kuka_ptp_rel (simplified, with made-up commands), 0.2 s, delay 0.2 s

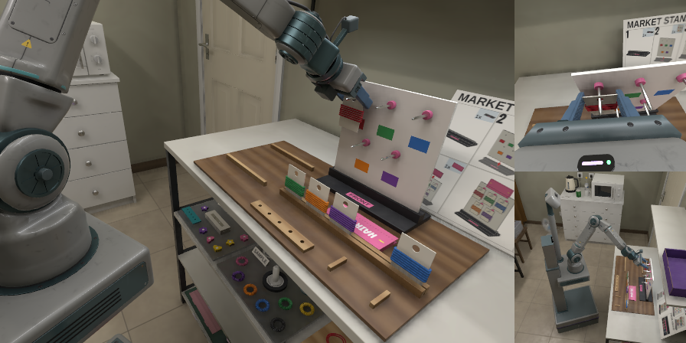R joints -13 29 -58 109 -75 -28 86, 619 -313 248, 76 -33 -56, -41 -91 -1, 58. Torso joints 457. Base. Camera -79 -477 409, 76 45 -47, 53 -85 5

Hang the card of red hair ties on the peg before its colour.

GRIP(72.7)
